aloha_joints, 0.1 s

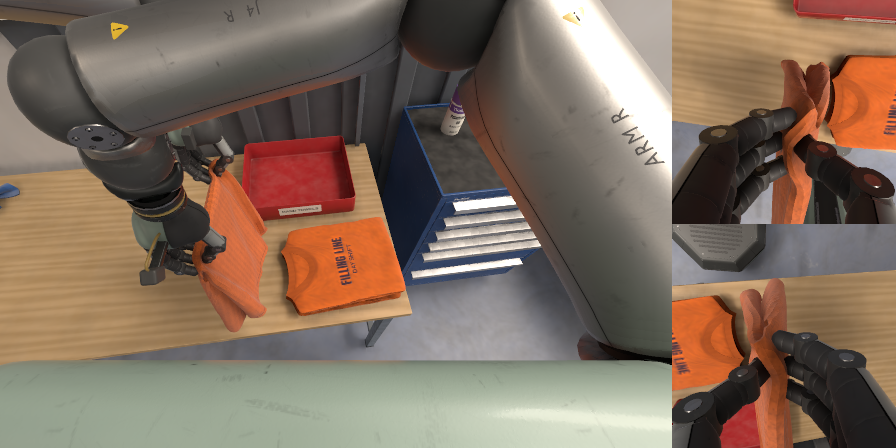R joints 114 -20 -94 91 -68 20 107, 328 243 1219, -3 15 -99, -15 98 15, 6, tips 0 -18 145, 23 0 146, 0 6 147, -23 3 146. L joints 129 31 -134 103 -71 25 -111, 530 270 1217, -3 14 -99, 13 -98 -14, 4, tips 0 16 145, 23 0 145, 0 -6 148, -23 0 145. Torso joints 928. Base. Head 0 57. Camera 126 3 1641, 54 0 -84, 0 -100 0
[2.257, 0.550, -2.343, 1.801, -1.235, 0.436, -1.932, 0.03, 0.000, 0.016, 0.145, 0.023, 0.000, 0.145, 0.000, -0.006, 0.148, -0.023, 0.000, 0.145, 1.986, -0.341, -1.644, 1.587, -1.186, 0.346, 1.864, 0.05, 0.000, -0.018, 0.145, 0.023, 0.000, 0.146, 0.000, 0.006, 0.147, -0.023, 0.003, 0.146, 0.928, 0.000, 0.000, 0.000, 0.000, 1.000]

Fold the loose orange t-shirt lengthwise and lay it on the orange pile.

[2.256, 0.553, -2.345, 1.797, -1.236, 0.438, -1.932, 0.00, 0.000, -0.003, 0.136, 0.023, 0.006, 0.142, 0.000, 0.008, 0.142, -0.023, 0.007, 0.142, 1.986, -0.345, -1.643, 1.583, -1.186, 0.346, 1.864, 0.00, 0.000, 0.001, 0.137, 0.023, -0.010, 0.141, 0.000, -0.007, 0.141, -0.023, -0.006, 0.142, 0.928, 0.000, -0.001, 0.000, 0.000, 1.000]
